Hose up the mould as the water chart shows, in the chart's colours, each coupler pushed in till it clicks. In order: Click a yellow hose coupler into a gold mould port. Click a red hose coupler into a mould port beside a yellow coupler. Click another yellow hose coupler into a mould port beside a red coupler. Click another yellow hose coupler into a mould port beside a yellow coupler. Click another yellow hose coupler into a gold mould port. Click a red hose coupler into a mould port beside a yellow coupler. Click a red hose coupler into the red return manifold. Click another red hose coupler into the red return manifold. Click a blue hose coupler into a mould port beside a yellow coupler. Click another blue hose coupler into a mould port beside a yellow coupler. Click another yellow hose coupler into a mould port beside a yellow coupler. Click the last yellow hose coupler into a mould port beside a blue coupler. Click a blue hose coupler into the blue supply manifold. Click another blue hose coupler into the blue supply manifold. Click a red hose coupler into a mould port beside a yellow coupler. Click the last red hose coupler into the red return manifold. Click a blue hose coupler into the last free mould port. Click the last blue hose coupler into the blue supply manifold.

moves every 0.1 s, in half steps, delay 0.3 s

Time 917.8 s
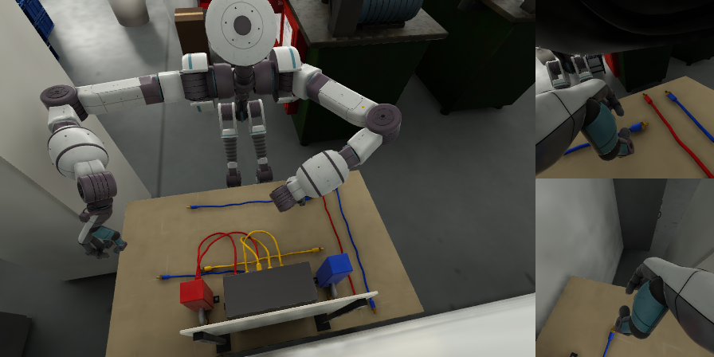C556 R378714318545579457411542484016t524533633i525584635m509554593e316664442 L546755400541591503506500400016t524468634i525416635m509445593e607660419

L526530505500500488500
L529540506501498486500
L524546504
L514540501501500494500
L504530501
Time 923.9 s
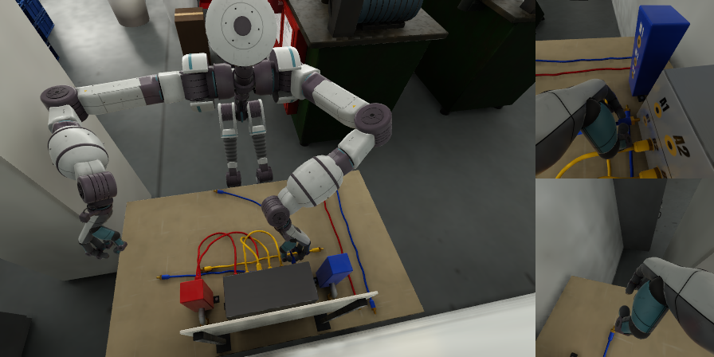C556 R378714317545579457411542484016t524533633i525584635m509554593e316665442 L529750324481582446411463475001t524458632i527428635m509444579e594653411

hold
hold
hold
L500500500500502500500
L497496495500504500500
L493494493498506500500
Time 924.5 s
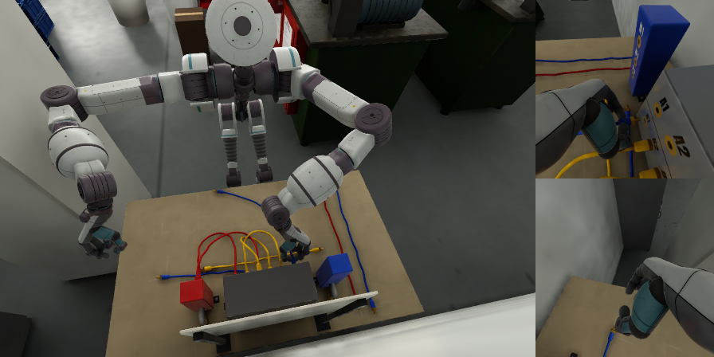C556 R378715317545579457411542484016t524533633i525584635m509554593e316665442 L529750324481582446411463475001t524458632i527428635m509444579e594653411

L494494491
L497498493
L500500492
L501502492
L501504492
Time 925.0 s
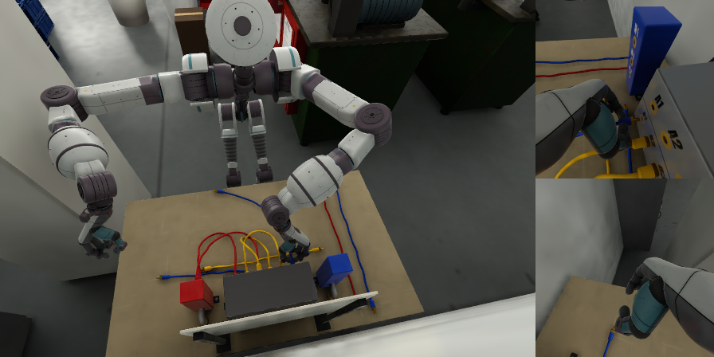C556 R378714318545579457411542484016t524533633i525584635m509554593e316665442 L528749323480582446410463478001t524458632i527428635m509444579e594653410

L501504496
L500506498
L500506498
L501502496
L501498492
